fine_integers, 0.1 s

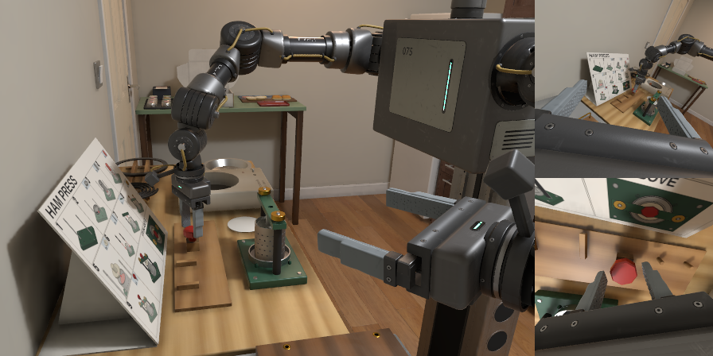R 602 -162 906, 0 0 -100, 29 -96 0, 56. L 497 419 1179, 45 -89 -7, -89 -45 9, 110. Camera 715 763 1364, -29 -89 -34, -95 30 2
60156,-16157,90645,-31061,-4629,-34,5557,49654,41864,117871,16291,-9080,14394,11000

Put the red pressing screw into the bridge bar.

60163,-16132,89830,-31067,-4623,-52,5557,49675,41863,117863,16290,-9083,14394,11000
